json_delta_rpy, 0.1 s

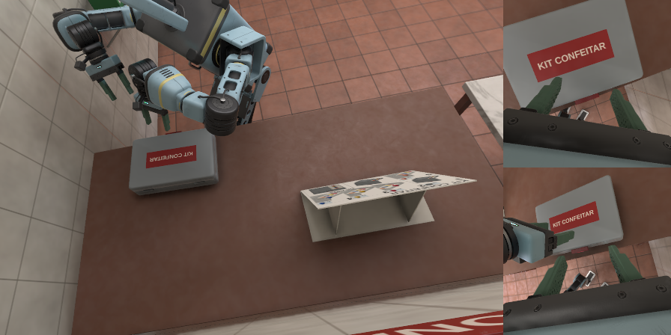R 454 11 1098, 21 50 -84, 72 -66 -22, 66. L 443 147 1008, 33 9 -94, 28 -96 0, 77. Base. Camera 602 870 1816, -26 -36 -90, -64 76 -11

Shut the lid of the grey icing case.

{"done": true}
